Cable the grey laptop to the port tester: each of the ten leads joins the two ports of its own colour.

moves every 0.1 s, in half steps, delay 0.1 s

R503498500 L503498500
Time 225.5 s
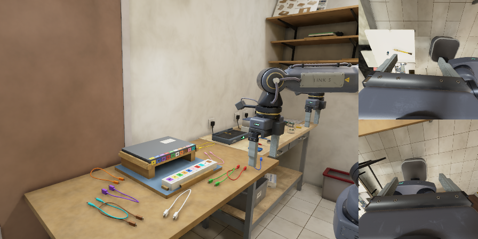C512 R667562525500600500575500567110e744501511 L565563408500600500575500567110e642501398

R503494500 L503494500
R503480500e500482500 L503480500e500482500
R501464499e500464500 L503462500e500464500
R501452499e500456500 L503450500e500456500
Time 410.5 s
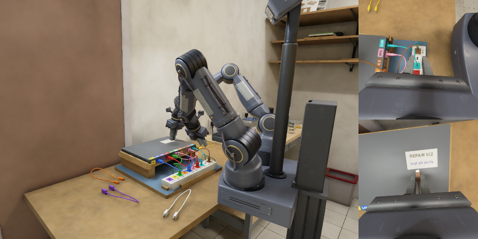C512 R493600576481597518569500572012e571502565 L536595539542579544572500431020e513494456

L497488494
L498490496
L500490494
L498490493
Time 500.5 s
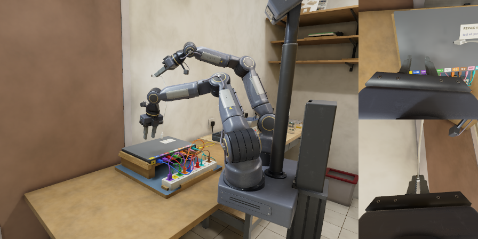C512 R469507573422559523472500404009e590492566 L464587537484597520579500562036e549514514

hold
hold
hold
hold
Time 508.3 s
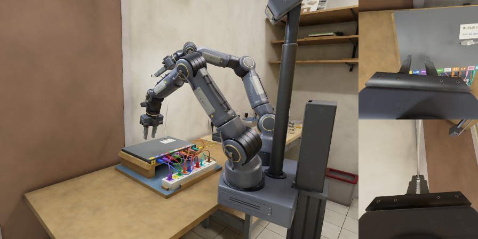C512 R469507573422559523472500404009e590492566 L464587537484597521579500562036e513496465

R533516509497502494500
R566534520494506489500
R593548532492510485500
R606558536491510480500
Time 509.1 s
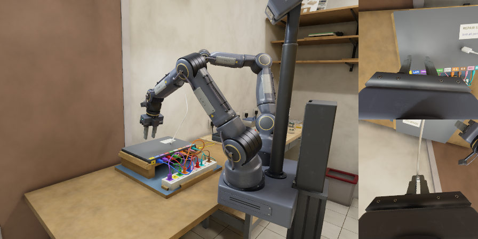C512 R499524583437574523462496408009e614487566 L464587537484597521578500562036e513496465

R605576538486514474500 L538500550500448500500
R600578533486516474500 L544498555499438501500
R597584534486516471500 L547498558499434501500
R594588534485518469500 L547498558500434500500
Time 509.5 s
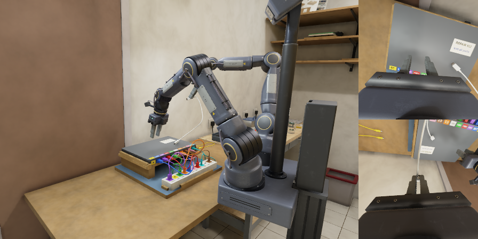C512 R522541591455587521451495413009e625486562 L471587547478597513550500586036e520496478

R592590531483518468500 L547500558500432500500
R589588528485518469500 L550500558500432500500
R573570524488514475500 L549498556501434501500
R559554516489510479500 L549498556501434501500
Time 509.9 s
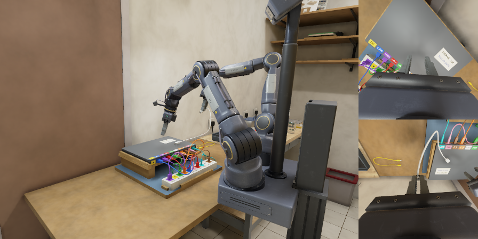C512 R542561598478597514439497420009e626486562 L482587560474597500502501600036e530501495

R536532509494506486500 L538500544500446500500
R519516504498504493500 L529500533501458499500
R507504498500502497500 L519498518503474500500
L512498508501486501500
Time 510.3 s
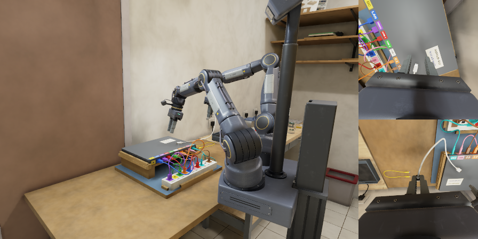C512 R550569602489599509435500424009e624487564 L490587570476597489461501592036e536510507

L504498501
hold
hold
hold
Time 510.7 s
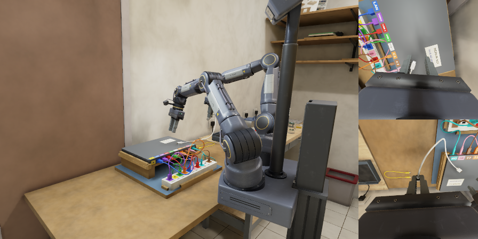C512 R551569601490599509435500424009e624487564 L492587572476596488456500590036e537511509

hold
hold
L498498496
L497498494
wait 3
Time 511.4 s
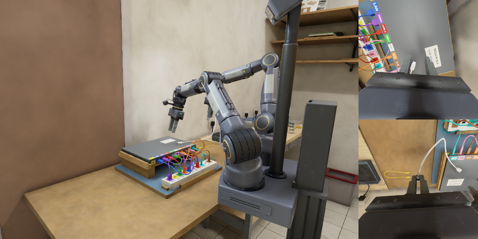C512 R551569601490599509435500424009e624487564 L492587572476596488456500590036e537511509

L517512499500508500497
L533528500500516500500
L545540504500522500500
L550544505501524499500
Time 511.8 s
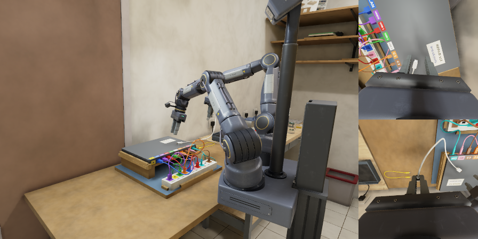C512 R551569601490599509435500424009e624487564 L496591572475596490463500593036e539510509

L545548504501524499500
L535546503500518500500
L521538501500510500500
L510528498
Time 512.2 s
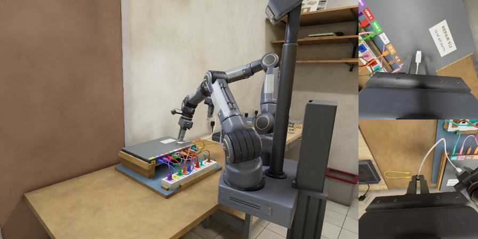C512 R551569601490599509435500424009e624487564 L505602573475597494478501598033e543510510

L501514496
L501508496
hold
hold
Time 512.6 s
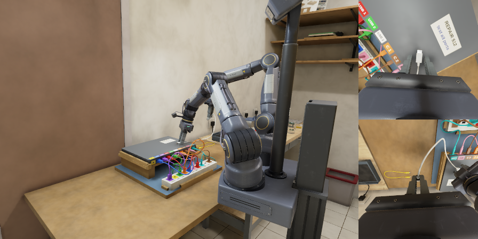C512 R551569601490599509435500424009e624487564 L505605573475597494479500598033e543511511

L500498497500500500467
hold
hold
hold
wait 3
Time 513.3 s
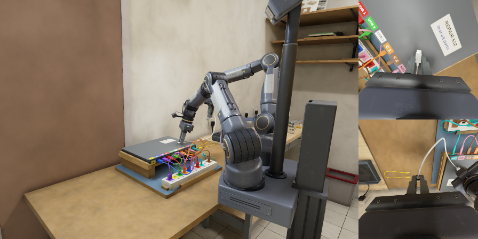C512 R551569601490599509435500424009e624487564 L505605573475597494479500598015e543511511

hold
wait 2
R499506480492516503500 L494478495500508500500
R496514463482536508500 L484462491500518500500
R495520449476548511500 L471472484500534500500
